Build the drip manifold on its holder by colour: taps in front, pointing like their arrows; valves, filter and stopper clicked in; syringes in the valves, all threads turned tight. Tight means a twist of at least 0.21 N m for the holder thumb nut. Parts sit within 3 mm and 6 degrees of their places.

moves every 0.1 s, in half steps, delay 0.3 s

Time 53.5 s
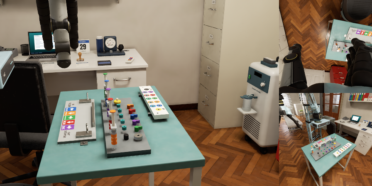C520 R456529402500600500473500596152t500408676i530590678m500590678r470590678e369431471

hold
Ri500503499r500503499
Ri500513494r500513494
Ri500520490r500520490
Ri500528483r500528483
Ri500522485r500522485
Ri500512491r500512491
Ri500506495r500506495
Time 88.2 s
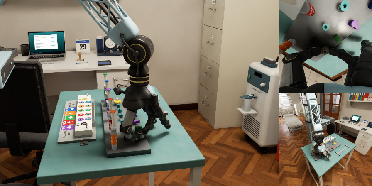C520 R497610455501600499564500577024t500474658i530612667m500521659r470609670e417459474

R500480500
R500486500
hold
R501498502
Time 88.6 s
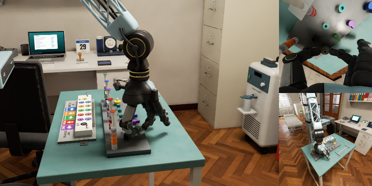C520 R497606455501600499564500577024t500474658i530603673m500521659r470606671e415457475

hold
hold
hold
R500490500
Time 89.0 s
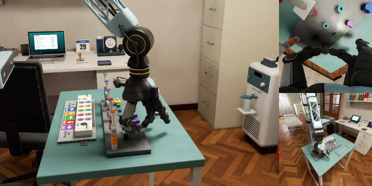C520 R497605455500600499564500577024t500474658i530601673m500521659r470606671e415457475

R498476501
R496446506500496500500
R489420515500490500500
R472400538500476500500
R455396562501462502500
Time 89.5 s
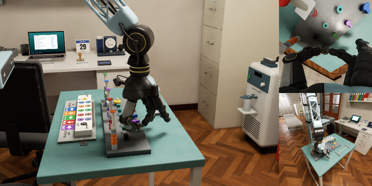C520 R497603455501600499564500577024t500474658i530601673m500521659r470606671e414455475

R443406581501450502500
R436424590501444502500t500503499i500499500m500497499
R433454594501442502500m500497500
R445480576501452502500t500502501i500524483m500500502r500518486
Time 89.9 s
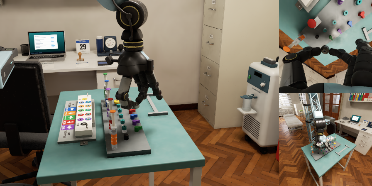C520 R490581465501600499546500589019t500476657i530601673m500518658r470606671e398439483

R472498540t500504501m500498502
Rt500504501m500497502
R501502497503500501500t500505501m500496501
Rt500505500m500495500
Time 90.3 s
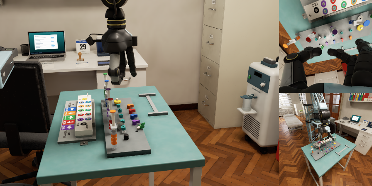C520 R479572481501600499513501599015t500478657i530605671m500516658r470609670e388432489

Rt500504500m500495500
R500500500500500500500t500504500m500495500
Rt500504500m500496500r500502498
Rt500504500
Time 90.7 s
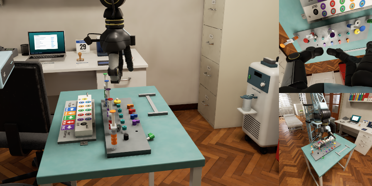C520 R478573482501600500510500599005t500483658i530624657m500512660r470622659e387431489

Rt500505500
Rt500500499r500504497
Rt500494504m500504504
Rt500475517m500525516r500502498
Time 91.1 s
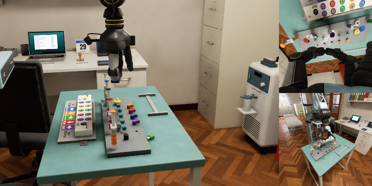C520 R478573482501600500510500599000t500487658i530624657m500508661r470622660e387431489

Rt500449522m500554521
Rt500432514m500569513
Rt500445503m500558501
hold
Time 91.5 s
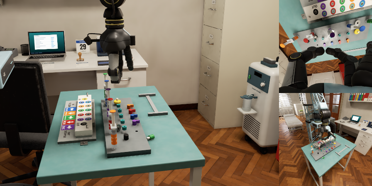C520 R478573482501600500510500599010t500481664i530624657m500515667r470625657e387431489

Rt500486496
Rt500494498
Rt500495498m500501499
Rt500499499m500496500
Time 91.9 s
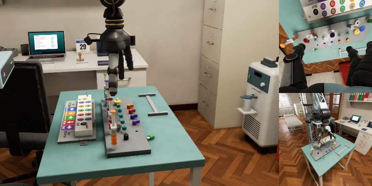C520 R478573482501600500510500599147t500416679i530624657m500586680r470625657e387431489

Rt500504499m500493500
Rt500508499m500491500
Rt500510499m500490499
Rt500509499m500490499
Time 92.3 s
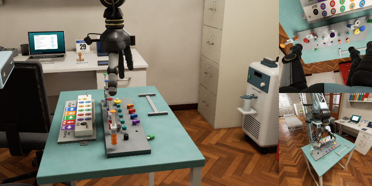C520 R478573482501600500510500599152t500411677i530624657m500589678r470625657e387431489

Rt500508500m500490500
Rt500507500m500490500
Rt500506500m500489500
Rt500507500m500488500
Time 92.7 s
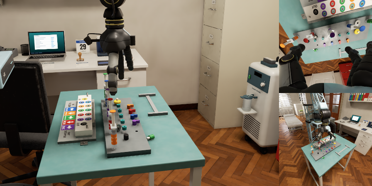C520 R478573482501600500510500599128t500422676i530624657m500574678r470625657e387431489

Rt500507500m500488500
Rt500508499m500489500
Rt500508500m500489500
Rt500509500m500489500
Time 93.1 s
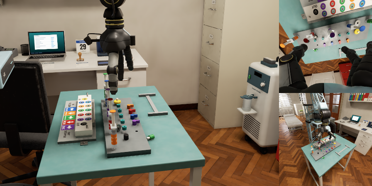C520 R478573482501600500510500599108t500430676i530624657m500561678r470625657e387431489

Rt500509500m500488500
Rt500510500m500488500
Rt500509500m500488500
Rt500509500m500488500
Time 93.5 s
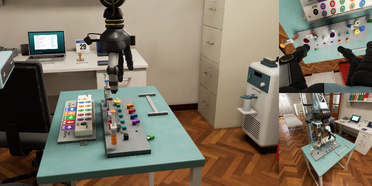C520 R478573482501600500510500599089t500437676i530624657m500549678r470625657e387431489

Rt500509500m500488500
Rt500511500m500488500
Rt500512500m500495500
Rt500512500m500495500
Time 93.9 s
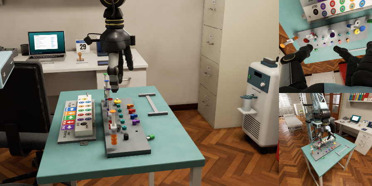C520 R478573482501600500510500599064t500447676i530624657m500535678r470625657e387431489

Rt500512500m500497500
Rt500512500m500497500
Rt500512500
Rt500502499i500499501m500495499r500499501
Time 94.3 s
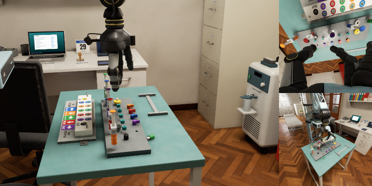C520 R478573482501600500510500599042t500460676i530624657m500525678r470625657e387431489

Rt500501500i500501500m500499500r500500499
Rt500503500r500500499
Rt500503500i500500501m500499500r500501500
Rt500501500i500499501m500501500
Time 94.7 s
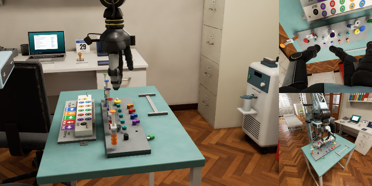C520 R478573482501600500510500599027t500472676i530624657m500522678r470624657e387431489

Rt500503500
hold
Ri500501498
R501500497500502500500
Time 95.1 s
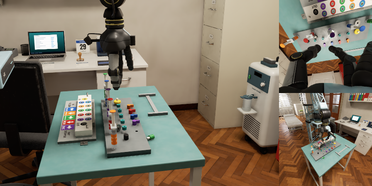C520 R478573482501600500510500599024t500473676i530625657m500520678r470625656e387431489

R500500496i500503497
R502500495500504500500
R502500493500504500500
R502500493502506499500
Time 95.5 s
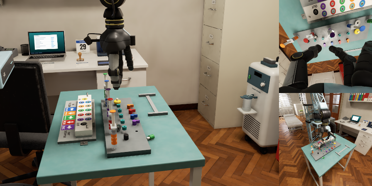C520 R478573482501600500511500599023t500475676i530621660m500522678r470624657e387432489

R501500491502506499500
R502500489500506500500
R503500490500506500500
R505498490502508499500
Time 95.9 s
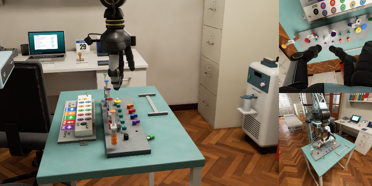C520 R479573480501600501515499599023t500476676i530622659m500522678r470624657e388432488

R504498488502508499500
R504500488500506500500
R503500490500506500500
R503500490502508499500
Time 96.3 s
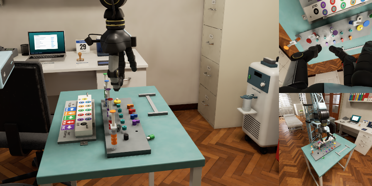C520 R479573478501600501519499598023t500476676i530622659m500522678r470624657e388432487

R502500489502508499500
R504500488502508499500
R504500488501508502500
R502500489501508502500
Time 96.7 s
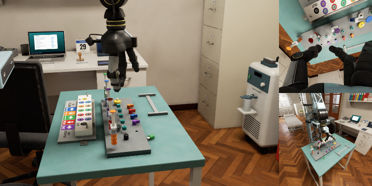C520 R480573476501600502524498597023t500476676i530622659m500522678r470624657e388433486

R504500488502506499500
R503500490502506499500
R502500489500508500500
R504500488500508500500
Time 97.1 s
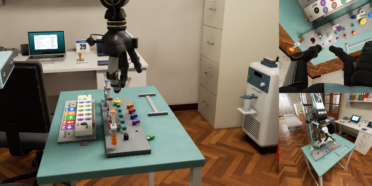C520 R481573473501600503530497595023t500476676i530622659m500522678r470624657e389434485

R505498490502506499500
R502500489502506499500
R502500489500508500500
R502500489500508500500
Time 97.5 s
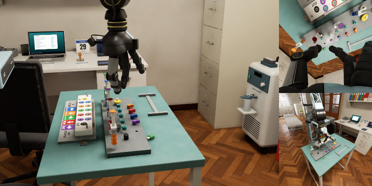C520 R481573471501600503535496594023t500476676i530622659m500522678r470624657e389434484

R503498490502508499500
R502500489502508499500
R503500490500506500500
R504500492500504500500
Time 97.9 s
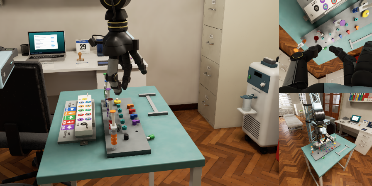C520 R482573469502600504540496592023t500476676i530622659m500522678r470624657e390435483

R504500492502504499500
R502500493502504499500
R500500496499504498500
R501500497
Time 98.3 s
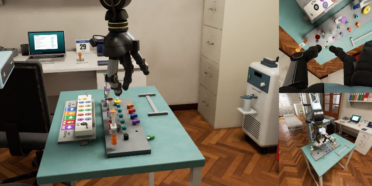C520 R483573467502600505544495590023t500476676i530622659m500522678r470624657e390435482

R499498498500502500500
hold
R500500500
R501504502
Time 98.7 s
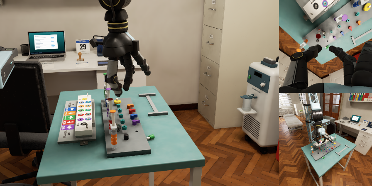C520 R483573466503600505546494588023t500476676i530622659m500522678r470624657e390435482

R500510500
R500530500
R500554500
R500578500
